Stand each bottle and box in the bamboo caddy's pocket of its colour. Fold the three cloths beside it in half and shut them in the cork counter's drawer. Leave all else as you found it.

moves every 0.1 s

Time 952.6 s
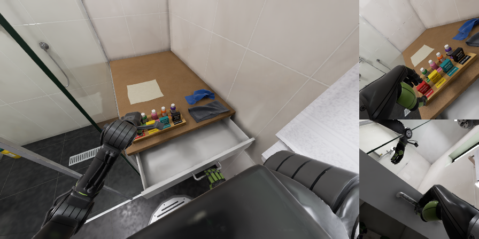C550 R534669300460526588489404524000t515544623i517553625m505549623r488551621l472559609e576614225 L455608332495598520521521404036t515479624i521428625m504428625r488427622l473425609e417612258 E475550

R503497493
R502497496
hold
hold
R500499499500500500500
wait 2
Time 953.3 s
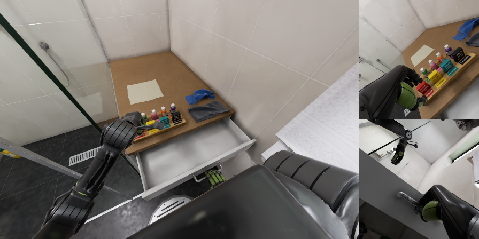C550 R534669299460526588488403523000t515544623i517553625m505549623r488551621l472559609e576614225 L455608332495598520521521404036t515479624i521428625m504428625r488427622l473425609e417612258 E475550

hold
R500499500500500500500
hold
Ri503484493
Rt505529484m500496498
Rt503522489i500488495m500497499r500498499l500498500
Rt499506497i495497499m500499500r500499500l500499500
Rt498496500i494503500m500502500r500502500l500501500
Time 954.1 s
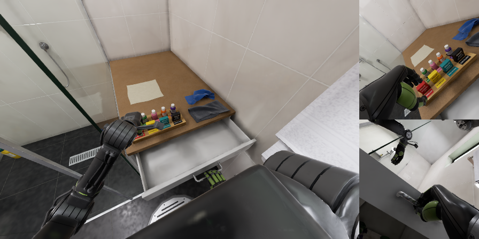C550 R534669299460526588488403523000t515544623i521553625m505549623r488550621l472560610e576614225 L455608332495598520521521404036t515479624i521428625m504428625r488427622l473425609e416612258 E475550

Rt499494500i497505500m500504500r500504500l500502500
Rt499493500i499506500m500507500r500506501l501503500
Rt499483500i499516500m500516502r500516500l499514500
Rt500484501i501513501r500513500l500511500
Ri502509500m500512502
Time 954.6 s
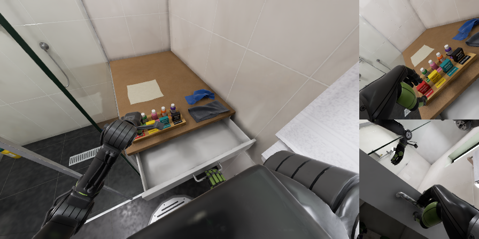C550 R534669299460526588489403523023t514528623i519568626m504563624r488565621l472571610e576614225 L455608332495598520521521404036t515479624i521428625m504428625r488427622l473425609e416612258 E475550

Rr500506500
hold
Rm499502500
Rt500501500i500499500
Rm500501500
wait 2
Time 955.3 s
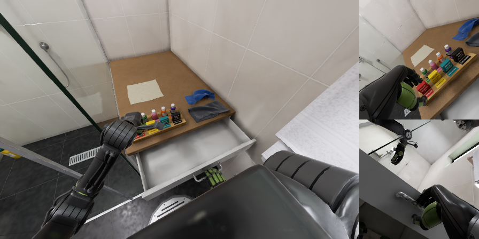C550 R534669299460526588489403523031t515524624i520570625m504570625r488571621l473572610e576614225 L455608332495598520521521404036t515479624i521428625m504428625r488427622l473425609e417612258 E475550

R504497490500501501500t500499500i501501500m500501500r500501500l500501500e505496498 L499499501t500497500i500501500m500501500r500502500l500502500e497498501
R509494480e511491495 L499500501500500499500t500492499i500504500m500502500e494495502
R510486477499501500500i500501500e515484487 L499500501t500497500i500501500m500501500r500501500e492494503
R508477481498501500500 L499500502499500499500t500502500e493494504
R504466490498500499500 L498500502e493494503
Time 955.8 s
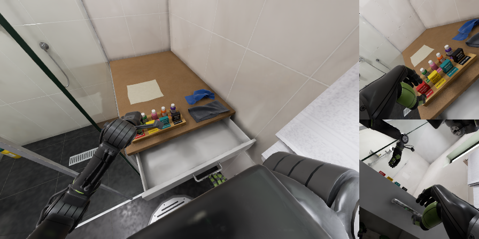C550 R538663290462527588490404525033t515523624i521571625m504571625r488572621l473573610e582607219 L455608333497598520521520404030t515475624i521430625m504429625r488429622l473426609e414610259 E475550

R500457499497500499500 L498500502499500499500e493494503
R498454502497500499500 L499500503e493494503
R497456504497500498500 L499500503500500499500e494495502
R493464513496500498500 L499500503500500498500e496497501
R488473523495499498500 L498500502499500498500
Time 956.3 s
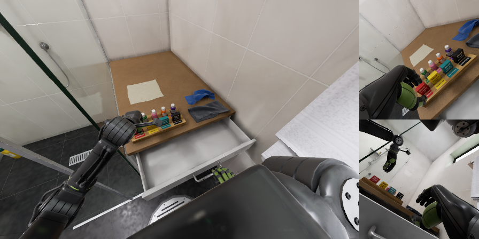C549 R537641292462535586486406532033t515523624i521571625m504571625r488572621l473573610e592590210 L455609334499598519522519404033t515478624i521429625m504429625r488428622l473426609e410607261 E475550

R483482533495498497500 L498500502
R480487538494498497500 L499500503499500499500e495494503
R480489540494498497500 L499500503e492492503
R479490540494498497500 L498500503500500499500e493493502
R479490539494499496500 L499500502
